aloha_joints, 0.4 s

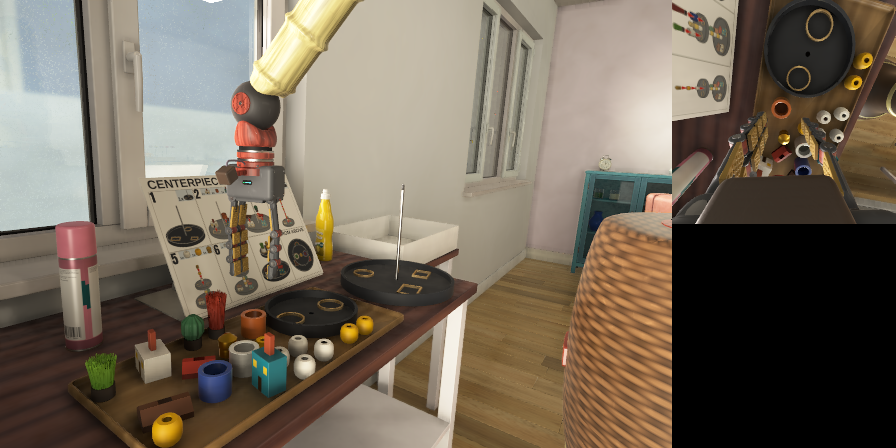R joints -7 39 26 73 0 42 85, 698 87 143, -1 0 -100, -98 -21 1, 56. Torso joints 328. Base. Camera 198 611 361, 53 -83 -19, -84 -54 4
[-0.126, 0.689, 0.452, 1.276, 0.005, 0.725, 1.483, 0.42, 0.328, 0.000, 0.000, 0.000]

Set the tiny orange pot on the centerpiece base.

[-0.123, 0.717, 0.447, 1.249, 0.005, 0.730, 1.689, 0.42, 0.328, 0.000, 0.000, 0.000]
